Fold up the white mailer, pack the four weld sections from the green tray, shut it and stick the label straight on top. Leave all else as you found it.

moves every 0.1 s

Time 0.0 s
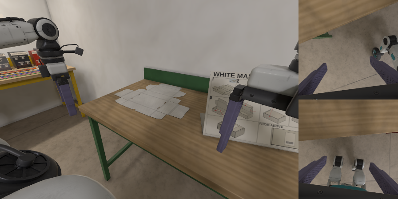C527 R552552286500600500566500425128e588497221 L422562358500600500566500425128e392508291 E549527

hold
E492501
E472502
E443504
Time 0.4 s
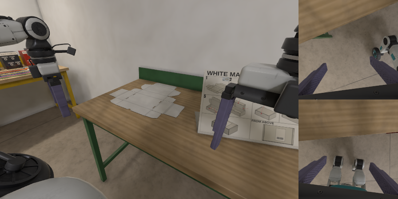C527 R548552289500600500571500430128e588497227 L414562353500600500571500430128e389508283 E545527

E411506
E383508
E362510
E349511
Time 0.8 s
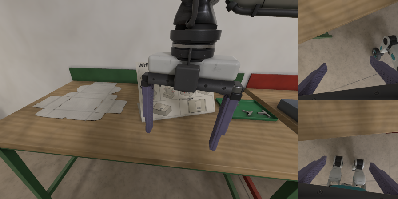C529 R513551304500600500597500474128e578496269 L364561293500600500597500474128e377507220 E516529

E346511
E352511
E368510
E392508
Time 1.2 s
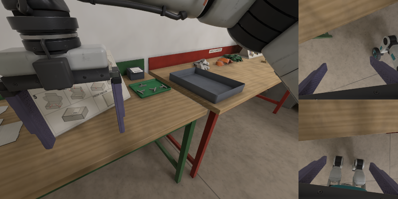C532 R466550295500600500593500536128e539495306 L354560198500600500593500536128e407506147 E479532

E422505
E455503
hold
hold
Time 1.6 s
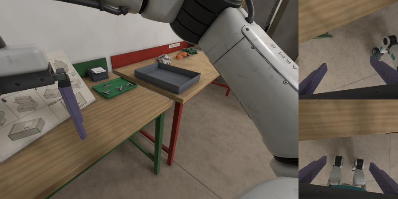C533 R453550286500600500584500555128e523495312 L363560168500600500584500555128e426506129 E467533

hold
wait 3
E503501
E522508
E552519
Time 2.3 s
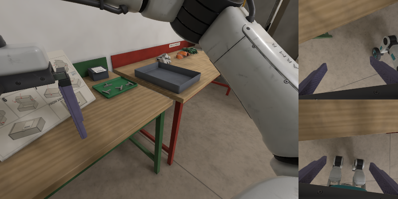C533 R454550288500600500585500553128e524495312 L362560171500600500585500553128e424506130 E468534

E583530
E602537
E601536
E579529
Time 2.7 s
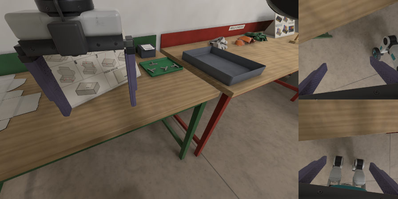C542 R480547303500600500599500517128e554492299 L350557231500600500599500517128e392503170 E491542

hold
hold
hold
hold
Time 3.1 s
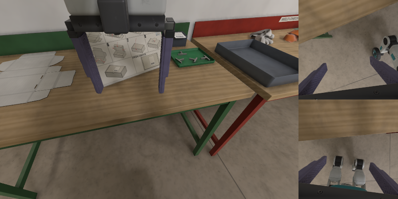C545 R492546307500600500600500501128e564491291 L352556255500600500600500501128e384502189 E500545

hold
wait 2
B500500501
B500500505
B500500511
